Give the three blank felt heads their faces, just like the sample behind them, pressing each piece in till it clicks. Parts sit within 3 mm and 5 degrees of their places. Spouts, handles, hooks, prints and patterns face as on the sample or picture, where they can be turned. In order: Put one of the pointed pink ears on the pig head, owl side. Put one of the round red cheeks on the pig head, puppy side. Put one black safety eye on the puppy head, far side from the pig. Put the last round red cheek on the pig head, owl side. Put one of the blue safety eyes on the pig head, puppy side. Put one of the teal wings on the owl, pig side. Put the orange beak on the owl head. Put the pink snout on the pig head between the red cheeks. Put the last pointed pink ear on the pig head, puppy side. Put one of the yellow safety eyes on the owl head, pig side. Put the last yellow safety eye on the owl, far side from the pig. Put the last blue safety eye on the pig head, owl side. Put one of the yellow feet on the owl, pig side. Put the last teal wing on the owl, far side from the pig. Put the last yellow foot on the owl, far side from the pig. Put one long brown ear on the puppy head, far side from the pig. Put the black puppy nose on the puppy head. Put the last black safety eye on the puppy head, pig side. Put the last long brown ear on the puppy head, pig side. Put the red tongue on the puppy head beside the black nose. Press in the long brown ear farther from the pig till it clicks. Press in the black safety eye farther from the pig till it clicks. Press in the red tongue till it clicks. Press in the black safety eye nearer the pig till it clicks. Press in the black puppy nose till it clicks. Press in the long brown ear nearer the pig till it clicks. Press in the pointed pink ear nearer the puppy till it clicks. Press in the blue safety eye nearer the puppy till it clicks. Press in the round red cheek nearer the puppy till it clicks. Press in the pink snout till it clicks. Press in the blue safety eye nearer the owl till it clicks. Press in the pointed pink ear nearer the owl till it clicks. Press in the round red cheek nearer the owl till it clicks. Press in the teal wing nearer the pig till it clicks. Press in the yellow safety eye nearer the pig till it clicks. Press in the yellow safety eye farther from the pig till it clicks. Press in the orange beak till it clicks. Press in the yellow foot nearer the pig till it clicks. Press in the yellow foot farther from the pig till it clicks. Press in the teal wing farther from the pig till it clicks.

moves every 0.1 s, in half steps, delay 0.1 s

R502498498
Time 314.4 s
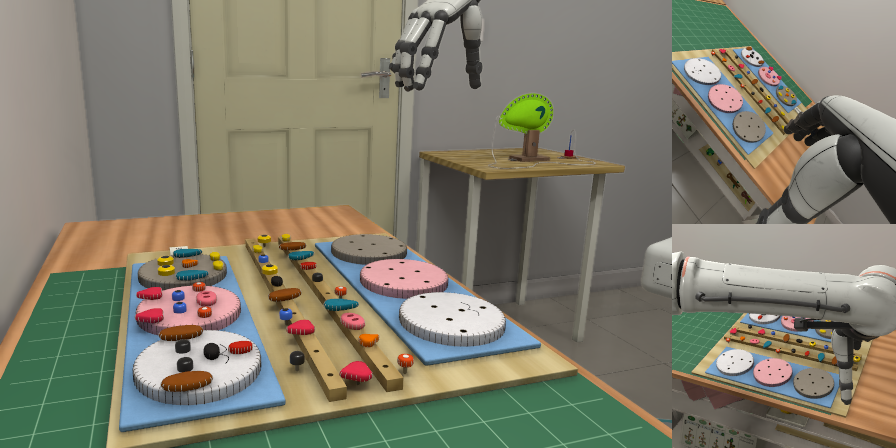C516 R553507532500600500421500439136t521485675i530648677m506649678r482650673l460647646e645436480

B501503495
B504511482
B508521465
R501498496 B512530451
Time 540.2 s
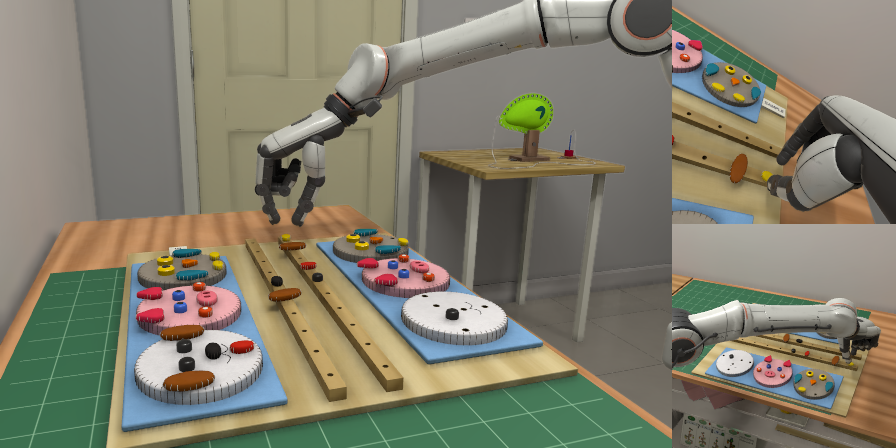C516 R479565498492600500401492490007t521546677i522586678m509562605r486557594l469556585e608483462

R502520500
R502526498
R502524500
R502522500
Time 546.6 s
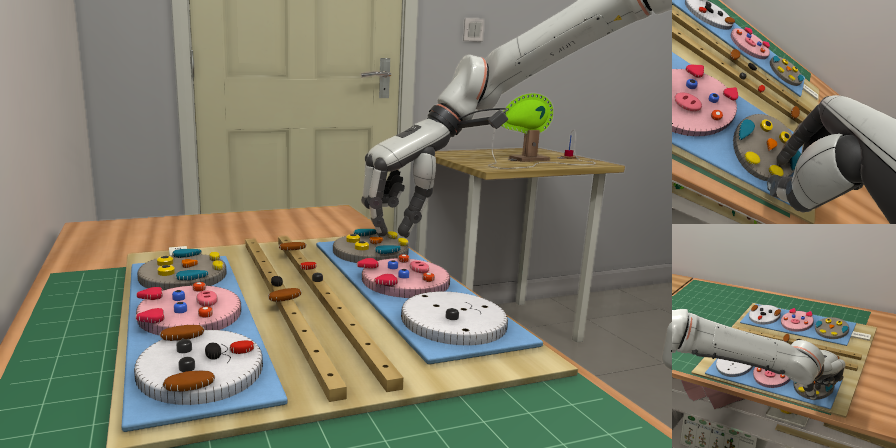C516 R527569495492600499404492473007t521546677i522587678m509562604r486557593l470555584e638465455

R489468496t500486500i500514500r500500501
R458466489500498500500t500487500i500513500
R422472481500498498500
R404488476501500496500
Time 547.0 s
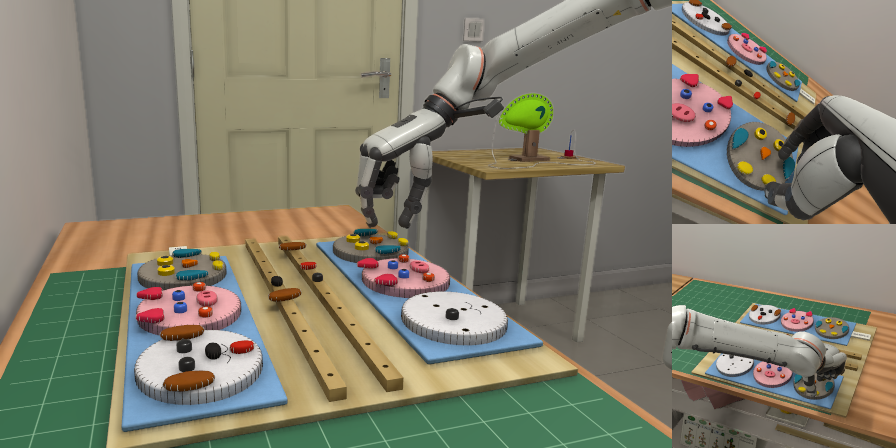C516 R522564494492600498404492472026t521534677i522599678m508562606r486557594l470555584e636465455

R398496475502500498500
R396498473502498500500
R398498475
R413500479500500502500i499501500m501499500
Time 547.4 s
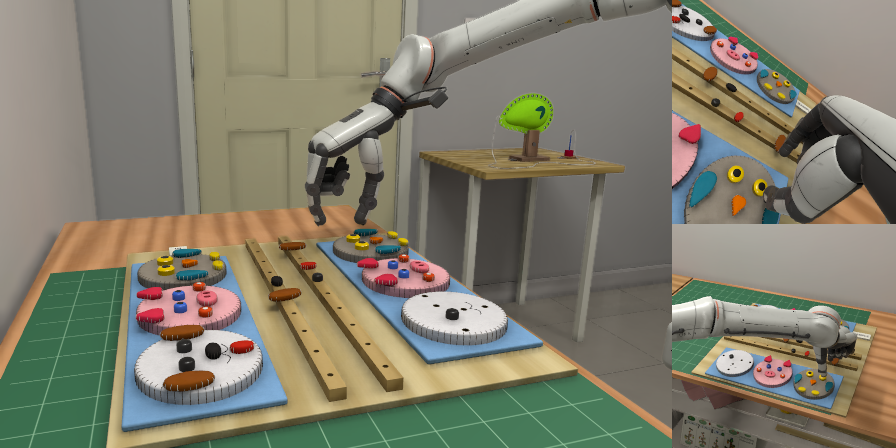C516 R497562489496600499404496471031t521530677i523602678m508562605r486557594l470555584e617475459

R430504482500500502500
R455508487
R475508494
R492504499
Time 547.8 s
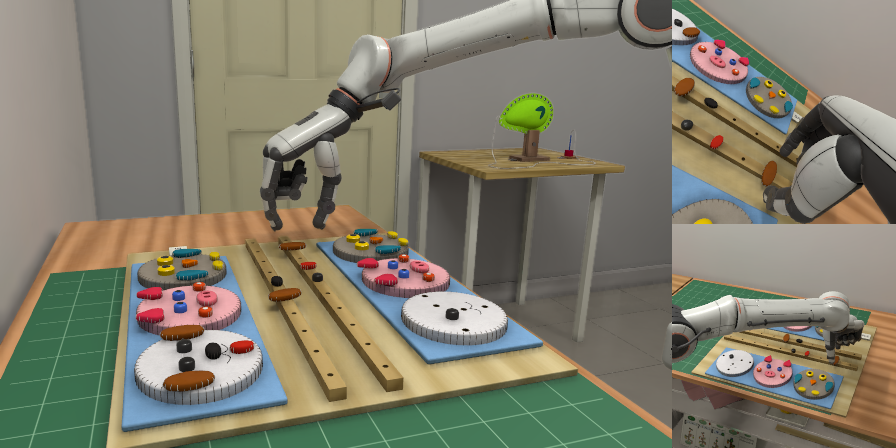C516 R484564485497600499404497471031t521530677i522603678m509562605r486557594l470555584e609481460

R500500498500500502500
hold
hold
R502508500
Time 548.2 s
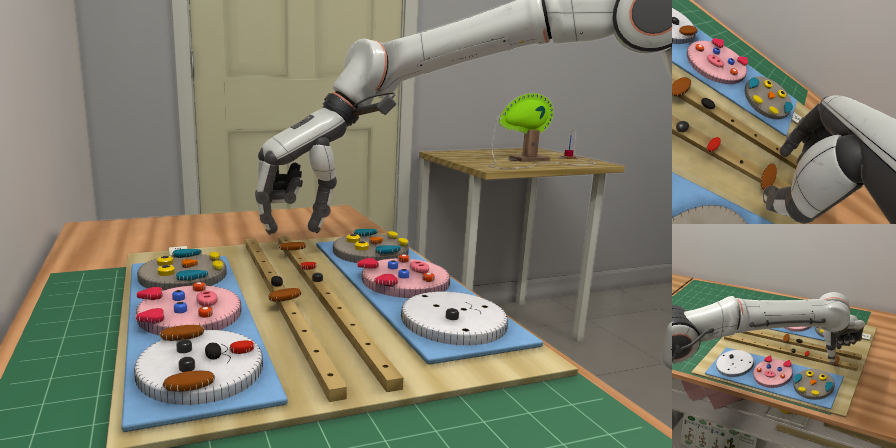C516 R483565485496600499404496471031t521530677i522603678m509561605r486557594l470555584e608482460

R502518500
R502526500500502500500
R502526500
R502522500
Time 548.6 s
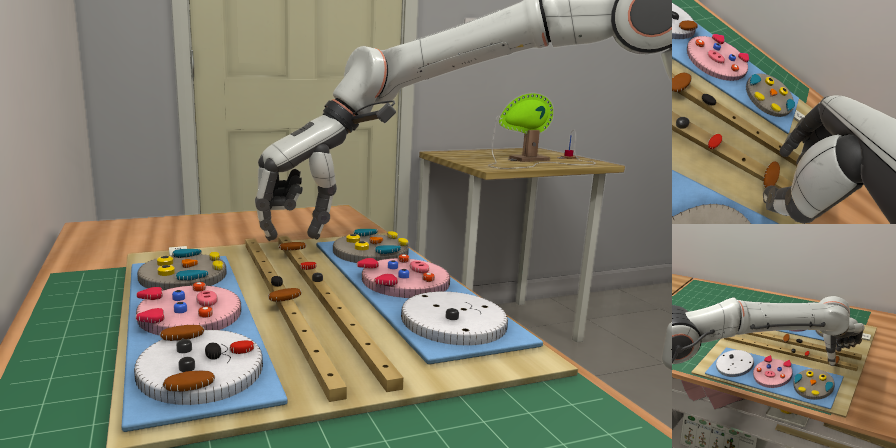C516 R483569485496600499404496472031t521530677i522603678m509561605r486557594l470555584e608483460

R502514500
R502506500
hold
hold
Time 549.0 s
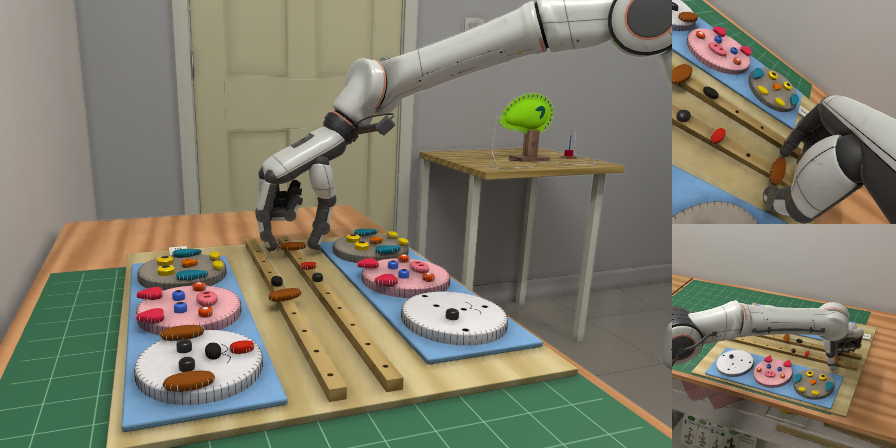C516 R483572485496600499404496472031t521530677i522603678m509561605r486557594l470555584e607483460

hold
Rt500505500i499494500
hold
Rt500505500i500494500
Rt501500500i500497499
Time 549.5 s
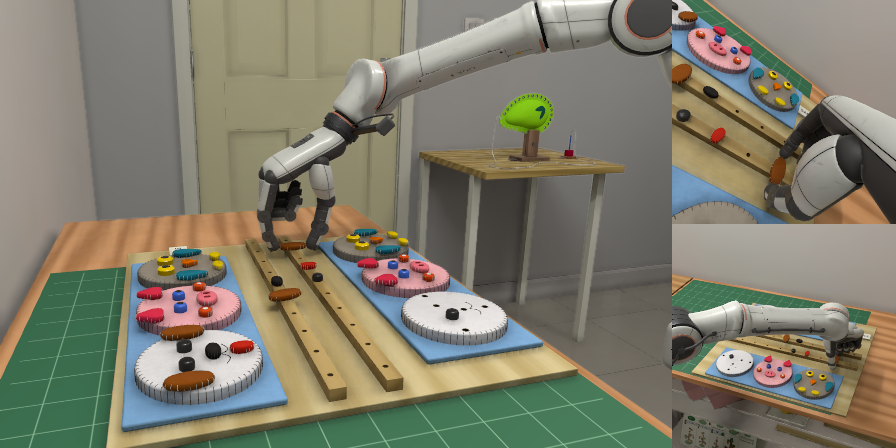C516 R483572485496600499404496472025t521534677i521599679m509561605r486557594l470555584e607483460

Rt501504499i501494498m500501499r499500498l500501499
Rt501506499i501493499m500499495r500500496l501501496
R502494500t500507499r500500496
R502486500m500500495r500500496l501501496
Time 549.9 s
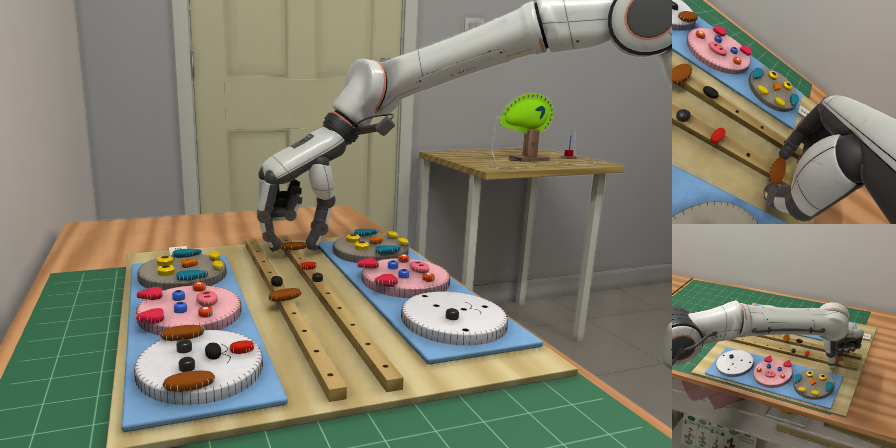C516 R483572485496600499404496472023t522534677i522597678m509561601r486557591l470556581e607483460

R502476500t500507499i500494499m500500495r500500496l501501496
R502466498r500500496
R512462486i500493499m500500496r500501496l500501497
R526460465m500500496r500501496l500501497
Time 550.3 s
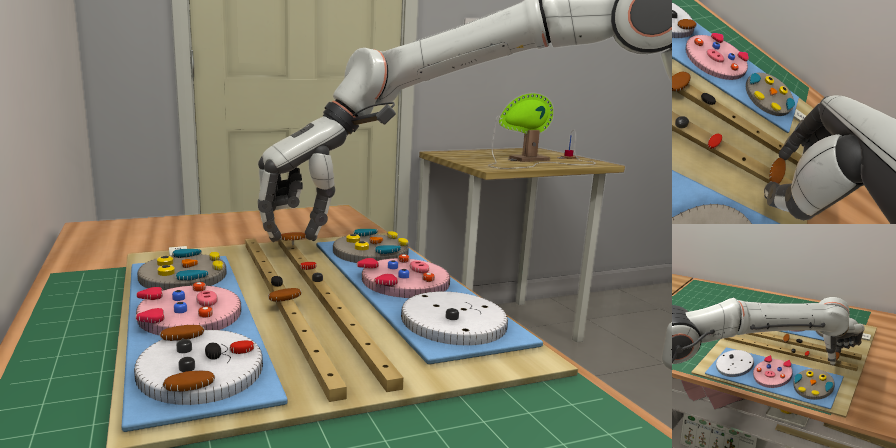C516 R484566484496600499404496472022t521535676i521596678m509561596r486557586l470557577e609481459

R541468442502498500500
R552482424m500501497r499501497l500501498
R560494412500498500500
R562498410
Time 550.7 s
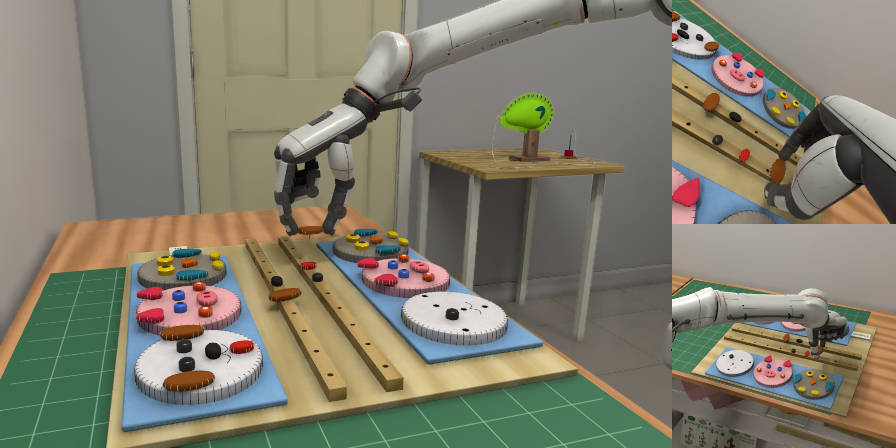C516 R494562469495600500404496471022t521535676i521595678m509562592r486558582l469559574e621471451

R562498412t500506499m500501499r500502499
R564498410
R562498412500498498500
R560498412
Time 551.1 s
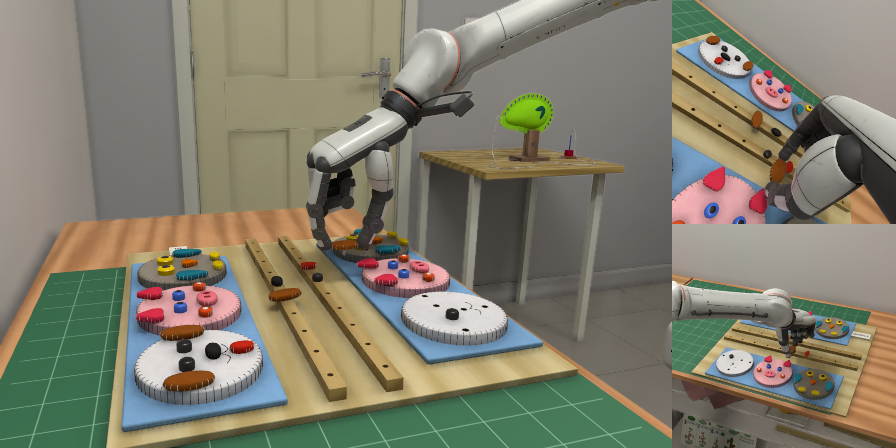C516 R508562450495600500405495471022t521536676i521595678m509563591r486560582l469559574e635464442

R562498412498498498500
R562498412
R562500412498498498500
R562500412500496498500
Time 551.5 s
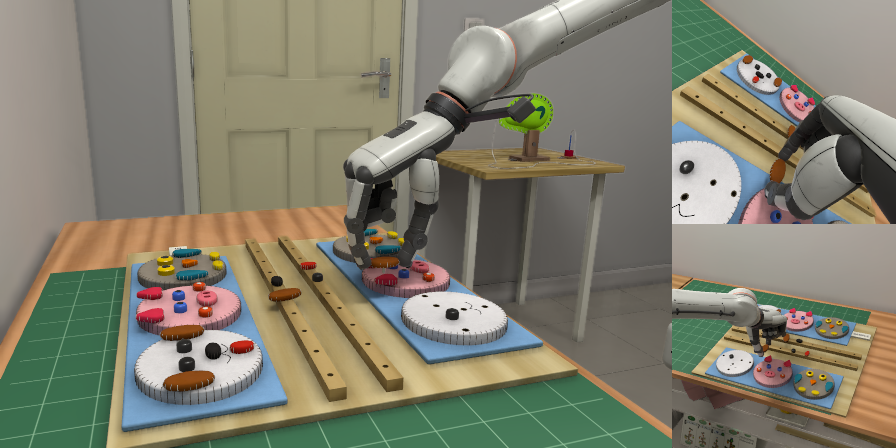C516 R521562430495600500405495470022t521536676i521595678m509563591r486560582l469559574e649460437

R558498415
R560498412
R555500419498498498500
R546504435
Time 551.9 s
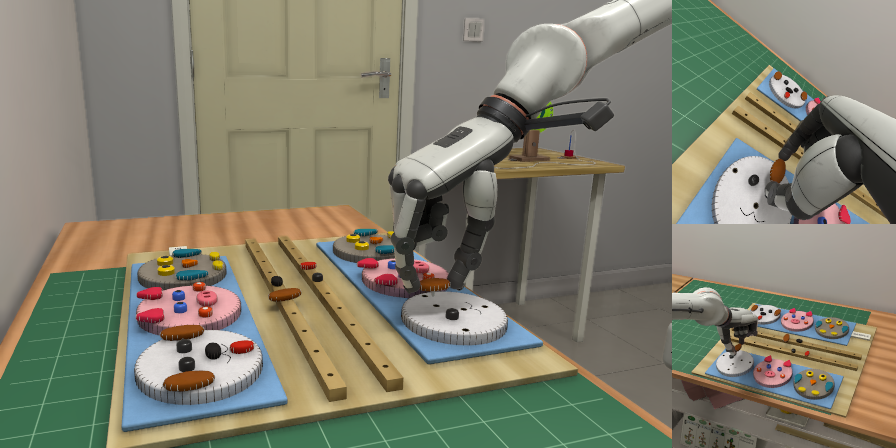C516 R534563411495600500405495468022t521536676i521595678m509563591r486560582l469559574e660459436

R535508453
R520512472
R508510486
hold
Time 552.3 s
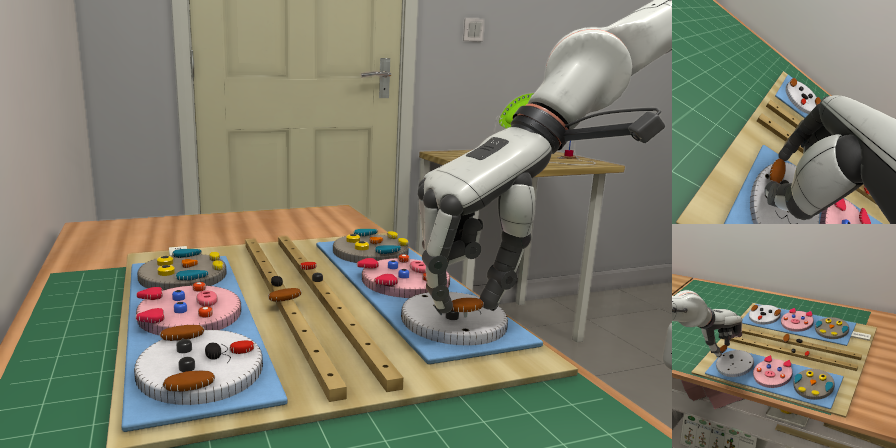C516 R539565404495600500405496468022t521536676i521595678m509563591r486560582l469559574e663459436

hold
hold
hold
hold
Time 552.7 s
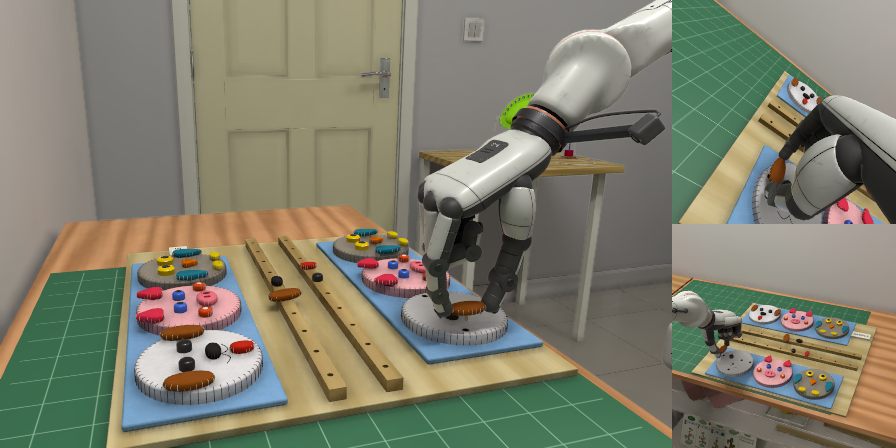C516 R539565404496600499405496468024t521535677i521596679m509563591r486560582l469559574e663459436

R500500502
hold
hold
R500498502
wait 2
R502506500
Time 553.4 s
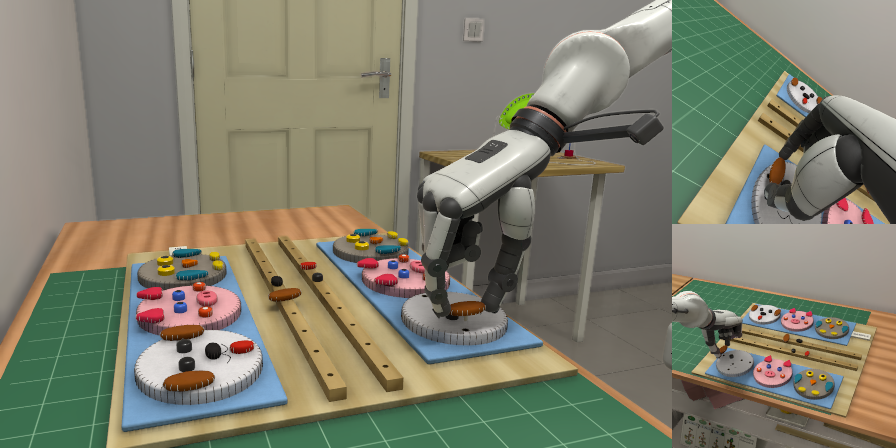C516 R538565404496600499405496468025t521534677i521597679m509563591r486560582l469559574e663459436

R502514500
R500516500
R500510502
R502508502
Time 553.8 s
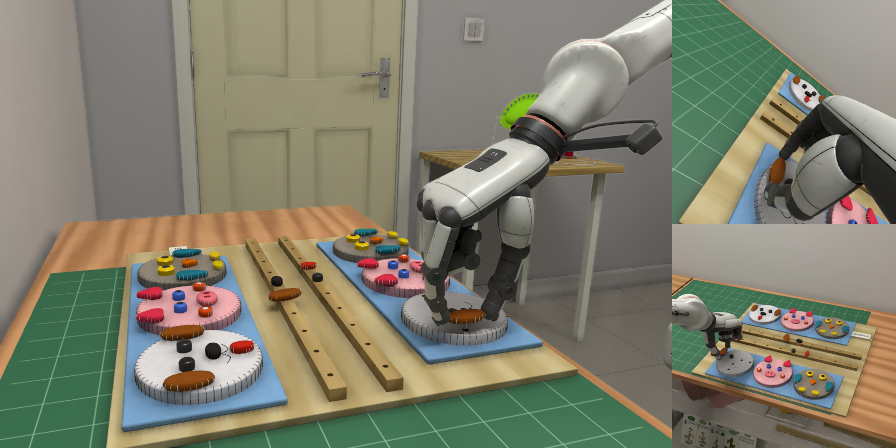C516 R539568404496600499405496468025t521534677i521597679m509563591r486560582l469559574e661459435

R502506500
R500504500
hold
hold
hold
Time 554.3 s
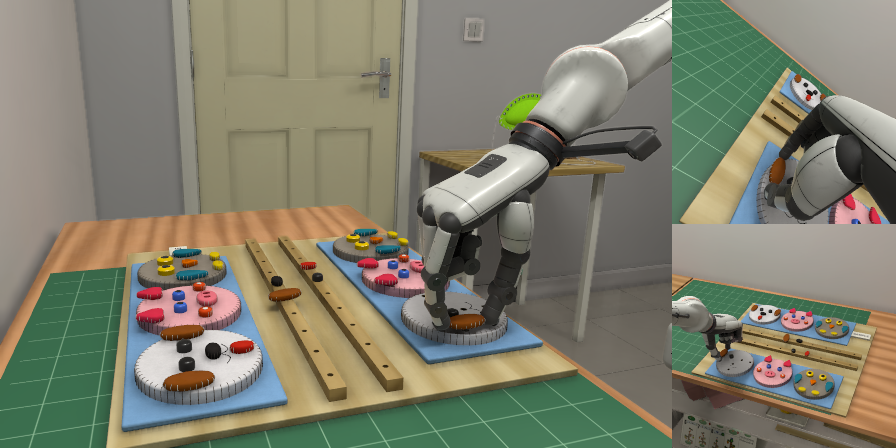C516 R539569404496600499405496468025t521534677i521597679m509563591r486560582l469559574e661459435

Rt500504499i501496499
Rt501500500i500499500
Rt500499500i500501500
Rt500498500i500502500
Rt500498500i500502500
Rt500497500i500503500
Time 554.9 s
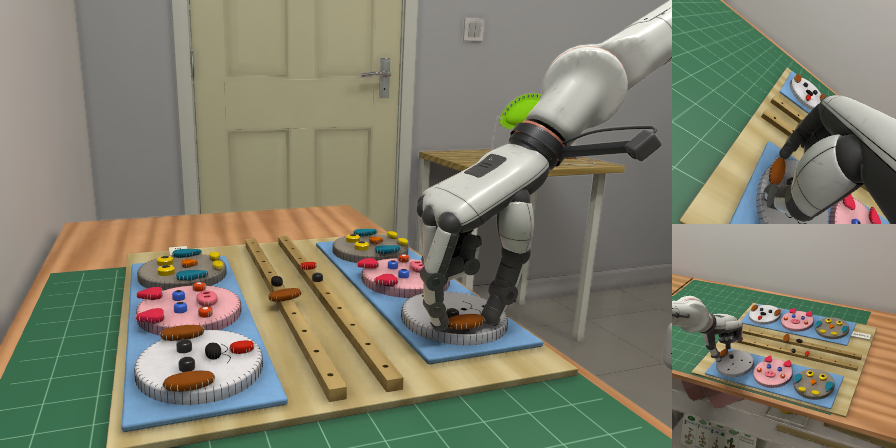C516 R539569404496600499405496468028t521532677i521600679m509563591r486560582l469559574e661459435

Rt500495500i500505500m500499505r500498503l500499502
Rt500495500i500503499m500500508r500498506
Rt500495500m499500509r500499505l501497505
Rm499500508r500499503l501497505
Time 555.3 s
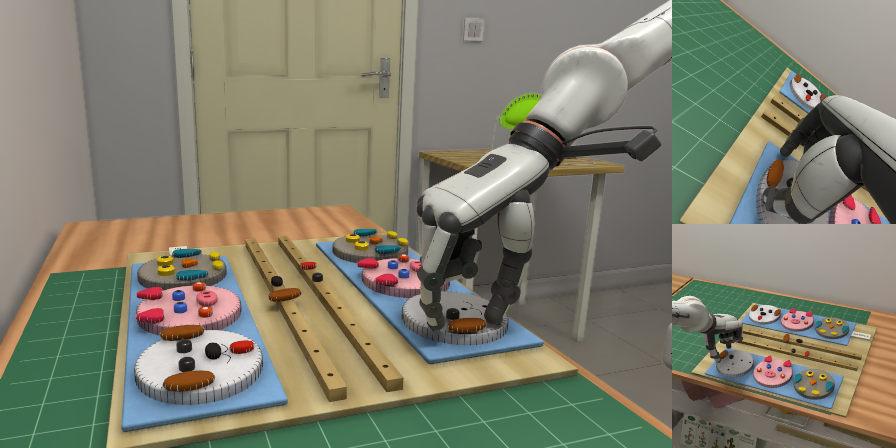C516 R539569404496600499405496468034t521528677i521603678m509562599r486558586l469557577e661459435

Rm500499505r500500503l500499503
Ri500499500m500500503r500500503l500500502
Rt501500500m500500503r500500503l501500503
Rr500500503
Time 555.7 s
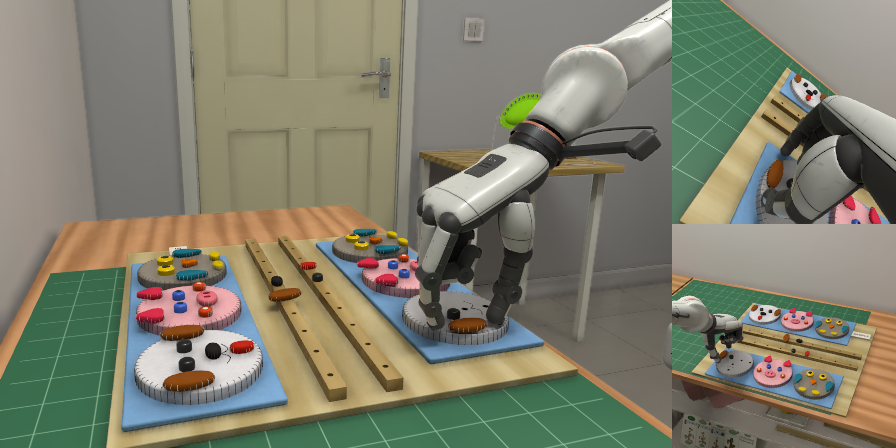C516 R539569404496600499405496468035t521526677i521603678m509562604r486558590l469556581e661459435

Rt501501500r500500503l501500503
R498490502t500506500i500494500r500499503l500500502
R497474505t500512500i500489500
R476466516t500512500i501488500
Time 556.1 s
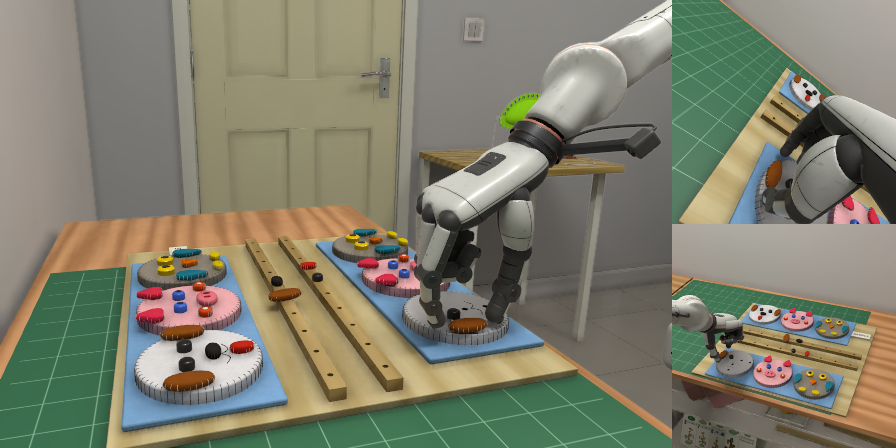C516 R538567405496600499405496468027t521532677i521599678m509561605r486557593l470555584e662459436

R446472538500502500500t500511500i501488500
R420482554t500510500i500495500
R413492562498502502500t500503500i500496500
R411496562499504504500t500503500i500498500
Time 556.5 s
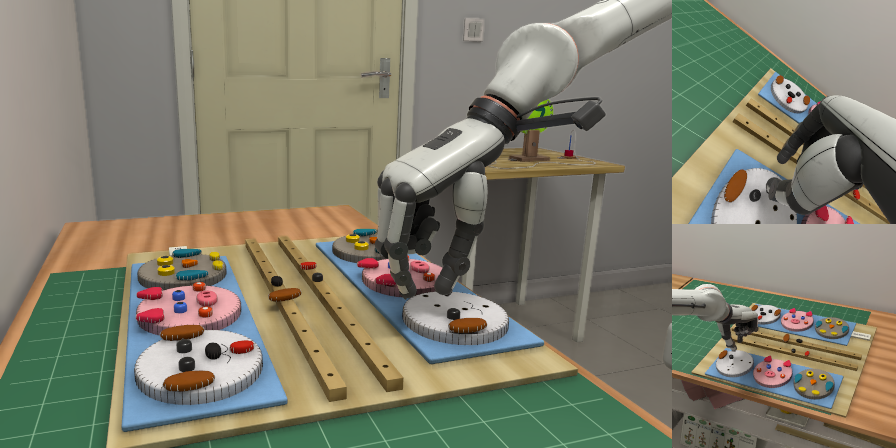C516 R523562415496600499405496469010t522544677i522589678m509562605r486557594l470555584e650460435

R410498564i500497499
R410498564501504504500t500508498i501491498m500500497r500501498l501501498
R410500564501504506500t500501500i500498500m500501500r500501500l501500500
R411498562501504506500t500506499i500494499m500500498r500501498l500500499
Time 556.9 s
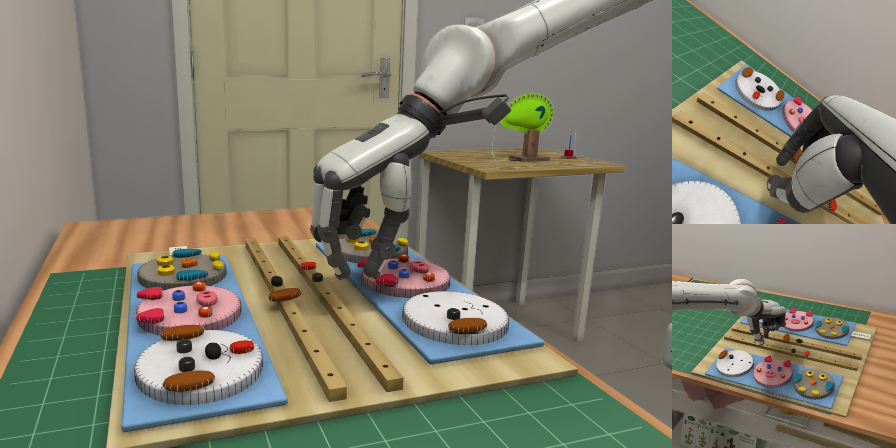C516 R503562429495600499404494471002t522548676i523582677m509562604r486557593l470556583e633464438

R411498562t500498501i499505501m500500502r500500501l500500501
R420500554499504504500l500500501
R433502546499504506500
R451506535
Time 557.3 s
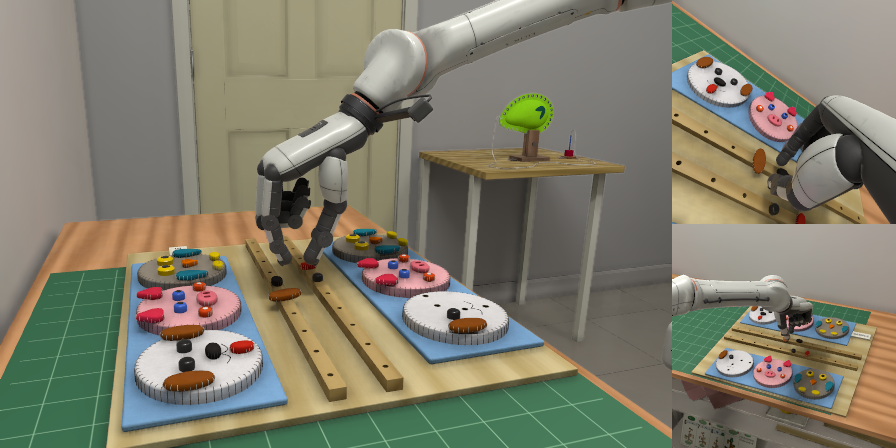C516 R486563440494600498404493473005t522547676i522585678m509562606r486557593l470555584e620470441

R473508519
R487508508
R496502503
hold
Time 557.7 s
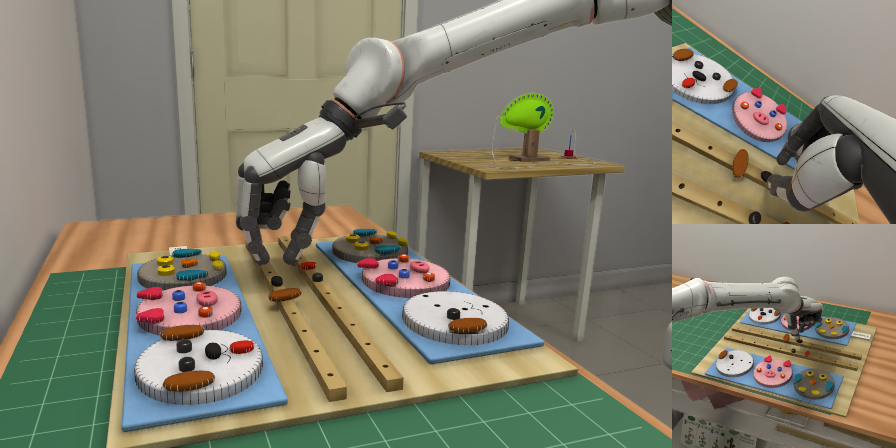C516 R480565444492600498404492474006t522547677i522586678m509562606r486557593l470555585e614474443

hold
hold
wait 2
R502498498
hold
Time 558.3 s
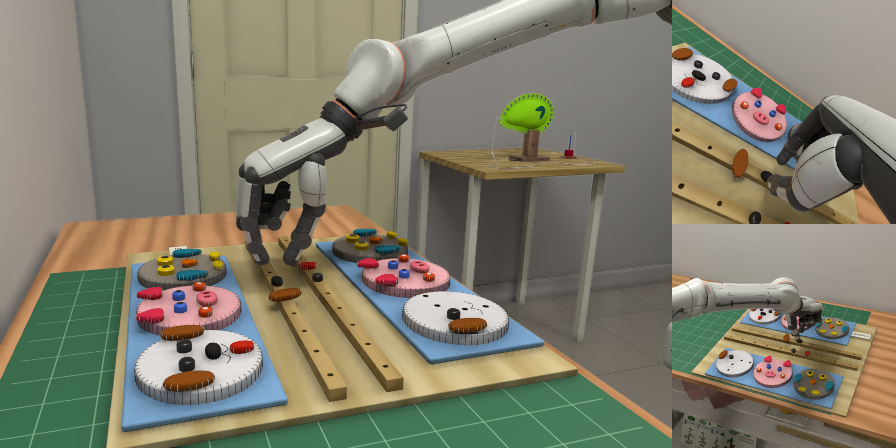C516 R480565444491600499404491474006t522547677i522586678m509562606r486557593l470555585e614474443

hold
hold
R504508499500502500500
R504520499500506500500
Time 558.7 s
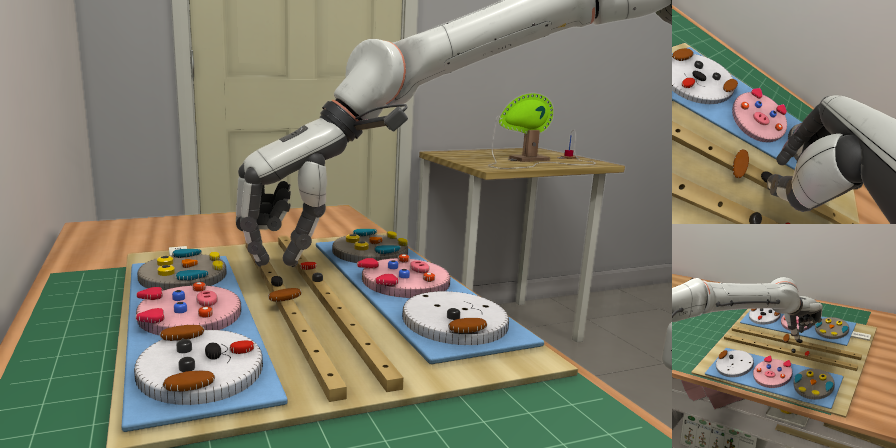C516 R480565444491600499404491474006t522547677i522586678m509562606r486557593l470555585e614474443

R502526500
R502526502
R502522502
R502514500
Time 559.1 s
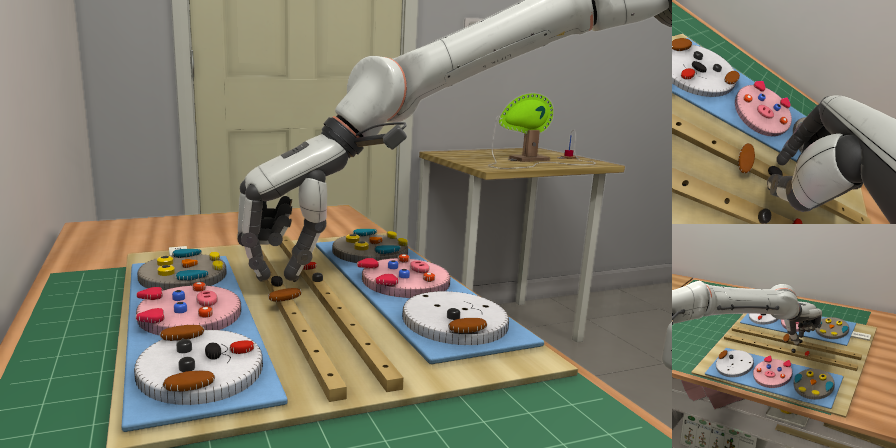C516 R481571444492600499403492476006t522547677i522586678m509562606r486557593l470555585e613475443

R500506500
hold
R502498500
hold
Rt500503500i500498500
Rt500505500i501496500
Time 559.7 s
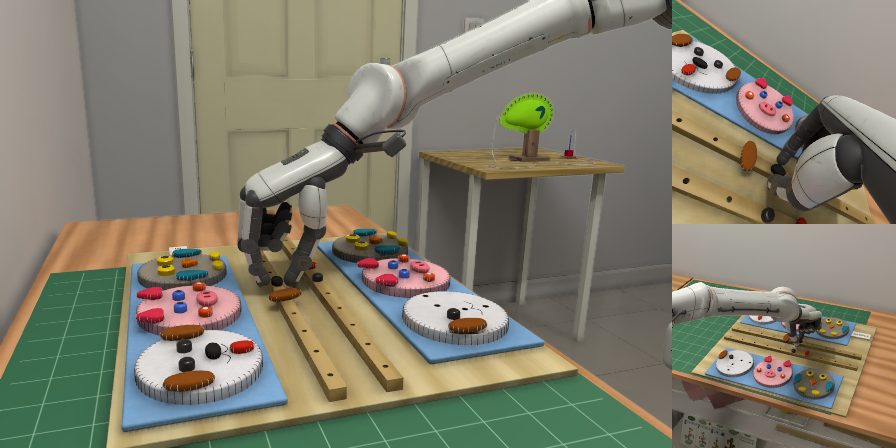C516 R481572444491600499403491476006t522547677i522586678m509562606r486557593l470555585e612475443

Ri501496500
Rt499505500i500495500
Rt500502499i500498499m500500499
Rt501506498i501494498m500500496r500500496l500501497
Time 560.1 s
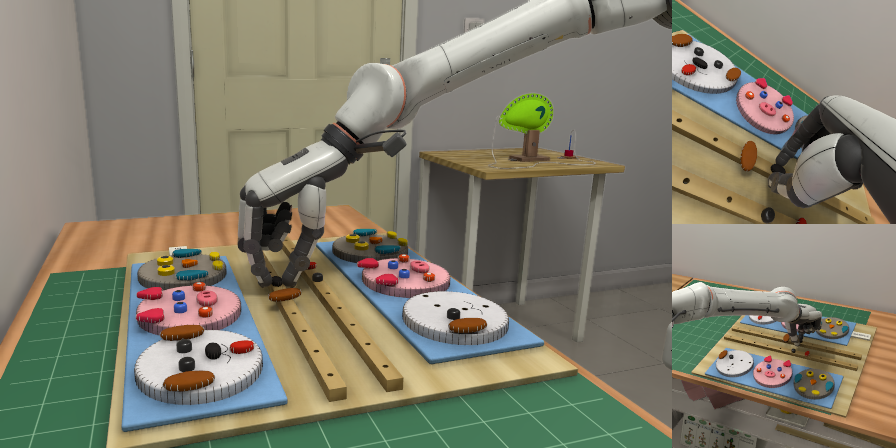C516 R481572444491600499403491476001t521550677i522583679m509562606r486557593l470555585e612475443

Ri501495498m500499495l501500496
R502492500t501507498i501494498m500500495r500500496l501501496
R502482500m500500495r500500496l501501496
R502468500m500500495r499500496
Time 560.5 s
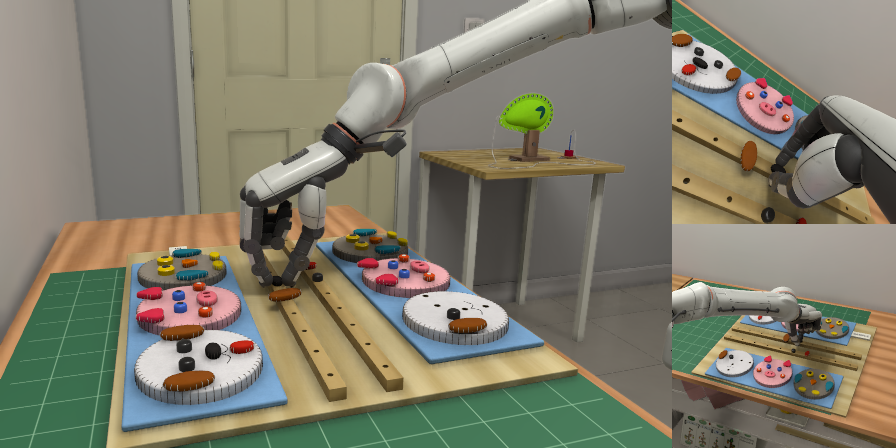C516 R481572444492600499403492476000t521551676i523582678m509562600r486557589l470556581e613475443

R506460499m500500496r499500496l500501497
R531458489m500500496r500501496l500501497
R559464478m500500496l500501497
R584476467502498500500
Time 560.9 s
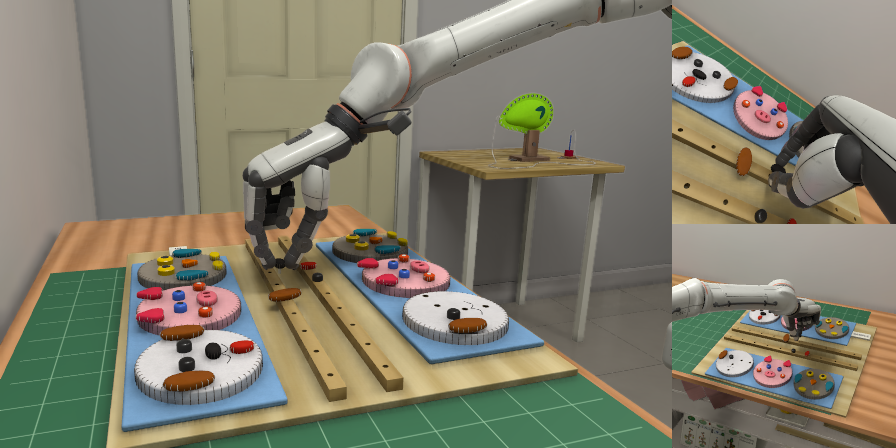C516 R485564442491600499403491476000t521551676i523582678m509562595r486558584l470558576e621470442

R597492461m500501497r499502498l500501498
R602500458500496498500
R602500458
R604500458
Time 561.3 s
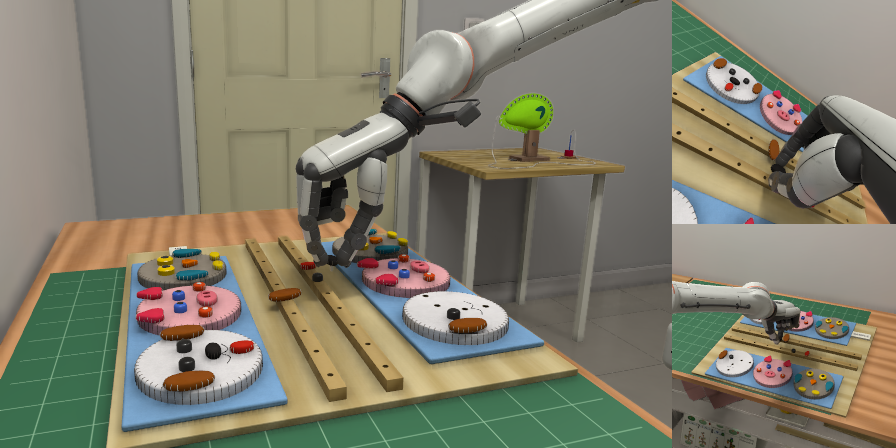C516 R503562435490600499404491475001t521551676i523582678m509563592r486559582l469559574e635463439

R606500457500498498500
R605500460500496498500
R601500460
R589504464
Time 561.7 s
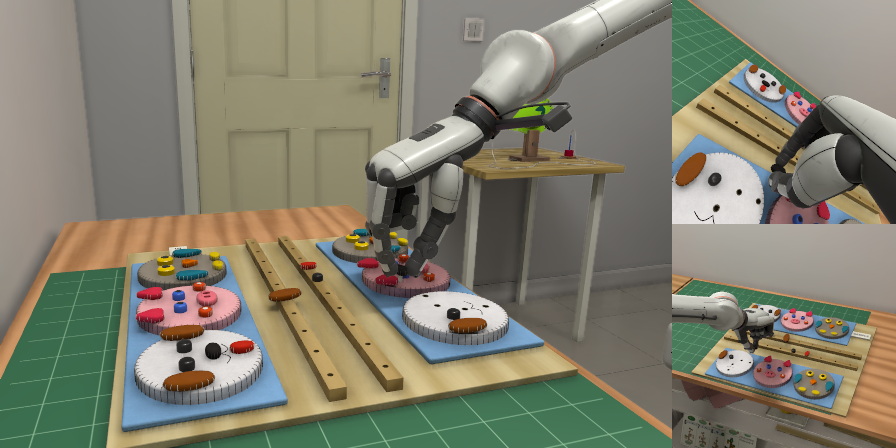C516 R528562425490599499404490474001t521551676i523582678m509563592r486560582l469559574e661459436

R572508471499498496500
R546512482
R525512490499498496500
R510510496
